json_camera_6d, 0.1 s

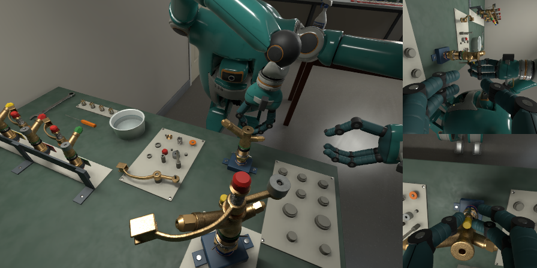R 146 -19 597, -9 67 73, 96 25 -11, 13, tips 0 -16 146, 12 19 147, -12 9 146. L 306 18 480, -86 -3 52, -26 -84 -49, 30, tips 0 24 145, 12 -23 146, -12 -23 146. Base. Camera 537, 2 -73 -69
{"right": {"position": [0.146, -0.019, 0.597], "rotation": [0.258, -0.696, 0.670, 0.962, 0.252, -0.109], "gripper": 0.013, "thumb": [0.000, -0.016, 0.146], "index": [0.012, 0.019, 0.147], "middle": [-0.012, 0.009, 0.146]}, "left": {"position": [0.306, 0.018, 0.480], "rotation": [-0.448, 0.549, -0.706, -0.259, -0.835, -0.485], "gripper": 0.030, "thumb": [0.000, 0.024, 0.145], "index": [0.012, -0.023, 0.146], "middle": [-0.012, -0.023, 0.146]}, "base": [0.000, 0.000, 0.000]}

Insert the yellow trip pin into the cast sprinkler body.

{"right": {"position": [0.147, -0.020, 0.596], "rotation": [0.258, -0.696, 0.670, 0.962, 0.251, -0.109], "gripper": 0.017, "thumb": [0.000, -0.018, 0.146], "index": [0.012, 0.022, 0.147], "middle": [-0.012, 0.010, 0.145]}, "left": {"position": [0.306, 0.018, 0.480], "rotation": [-0.448, 0.549, -0.706, -0.259, -0.835, -0.485], "gripper": 0.030, "thumb": [0.000, 0.024, 0.145], "index": [0.012, -0.023, 0.146], "middle": [-0.012, -0.023, 0.146]}, "base": [0.000, 0.000, 0.000]}
